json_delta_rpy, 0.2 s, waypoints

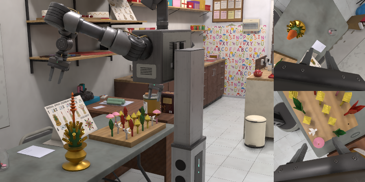R 416 -526 239, 10 20 -97, 97 -24 5, 84. L 533 343 497, 28 16 -95, 81 49 32, 41. Base. Camera -816 1560 769, 54 -82 -19, -83 -55 -2

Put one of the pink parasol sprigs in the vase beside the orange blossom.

{"right": {"position": {"x": -4.7, "y": -14.4, "z": -30.0}, "rotation": {"roll": 1.7, "pitch": 2.5, "yaw": 0.7}}, "left": {"position": {"x": 0.7, "y": 1.2, "z": -0.8}, "rotation": {"roll": -0.6, "pitch": 0.6, "yaw": 0.0}, "grip": 0.38}, "base": {"forward": 0.0, "left": 0.0, "turn_left": 0.1}}
